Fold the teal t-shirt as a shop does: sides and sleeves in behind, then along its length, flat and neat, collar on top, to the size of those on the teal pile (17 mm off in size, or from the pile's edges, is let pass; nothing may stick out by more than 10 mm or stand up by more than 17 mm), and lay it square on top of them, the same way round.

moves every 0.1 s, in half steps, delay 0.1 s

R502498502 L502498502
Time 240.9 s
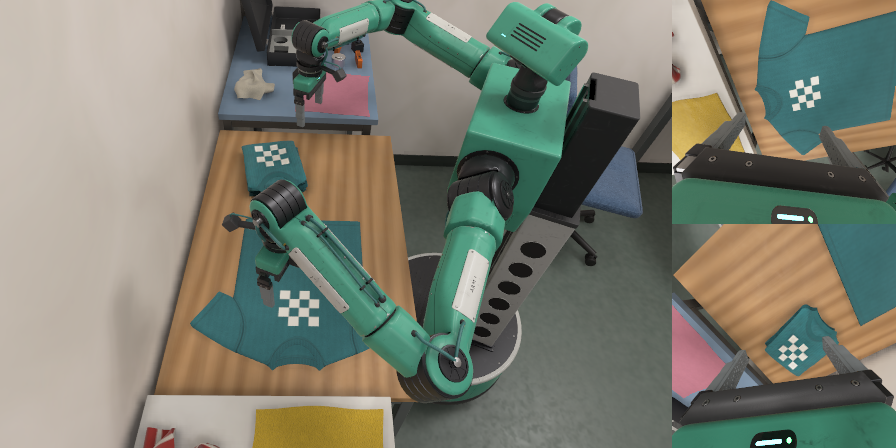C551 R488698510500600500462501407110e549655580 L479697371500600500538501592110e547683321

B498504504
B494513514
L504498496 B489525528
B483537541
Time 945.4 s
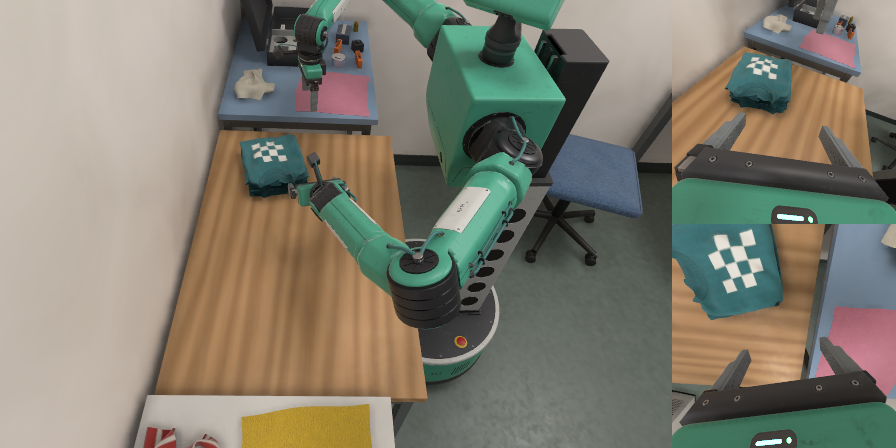C551 R488708544500600500474500597107e529639625 L490715458478554581596500526108e538648337

R546486544500500500503 L539478483496500498500e531480485
R539492535 L532480487e527486485
R529494525 L524484489496502500500e518490493
R516498513 L514492494e508496498
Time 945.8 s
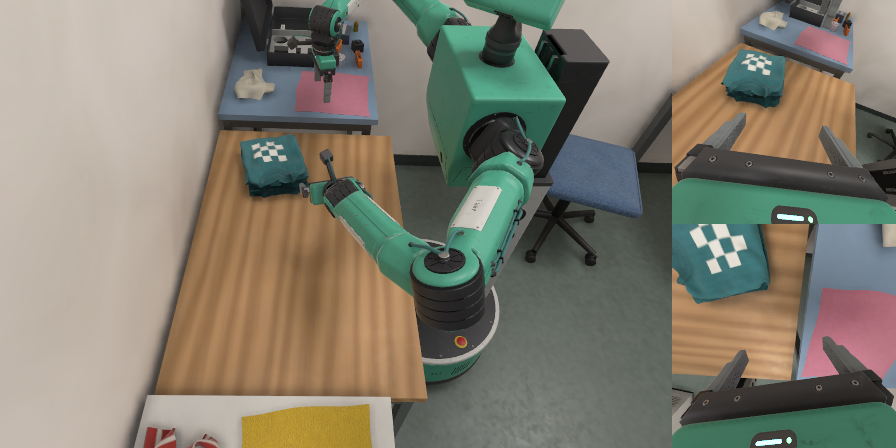C551 R496706552500600499474500597110e541643633 L497712454478557580596500526108e545643334

R506498506 L506498498500500500500e502502500
Le498506502
hold
hold
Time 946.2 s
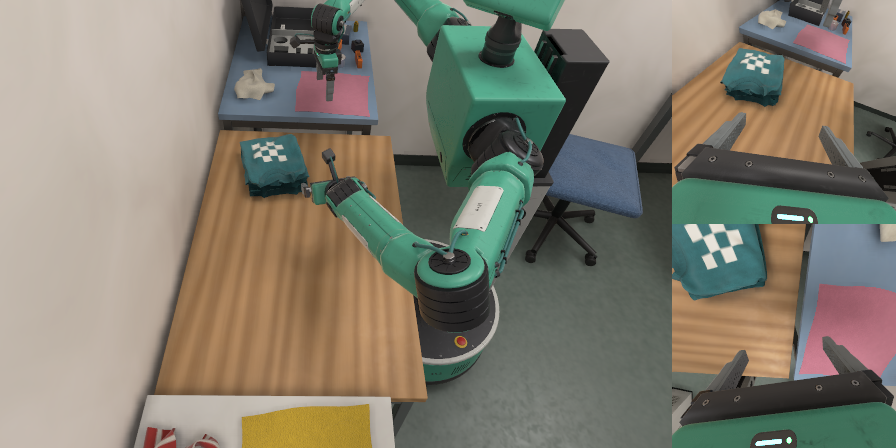C551 R498706554500600500474500596110e544643634 L498711454479557579597500526108e546642333

hold
hold
hold
hold
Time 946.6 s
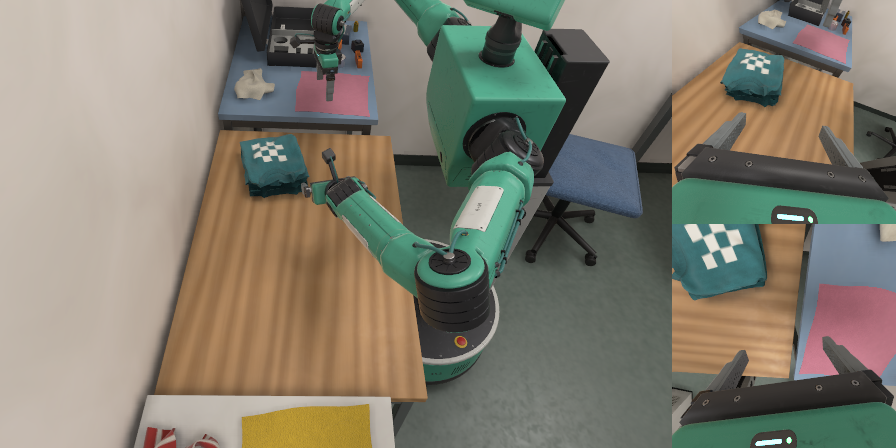C551 R498706554500600500474500596110e544643634 L498711454479557579597500526108e546642333

hold
hold
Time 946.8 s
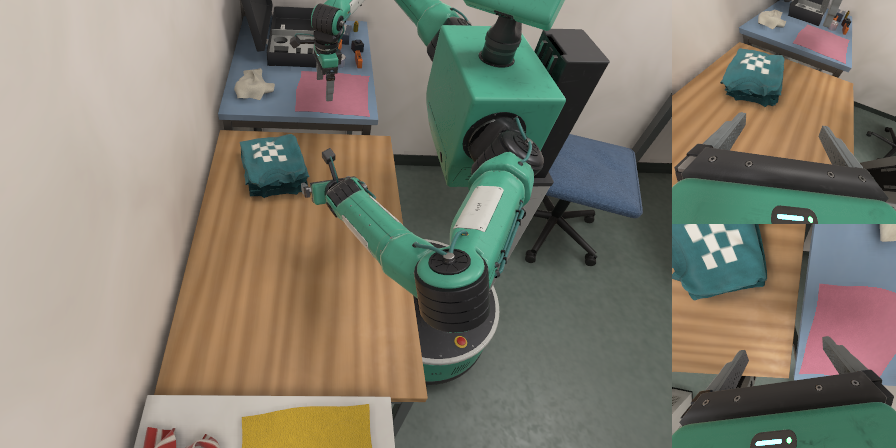C551 R498706554500600500474500596110e544643634 L498711454479557579597500526108e546642333

hold
hold
hold
hold
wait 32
done
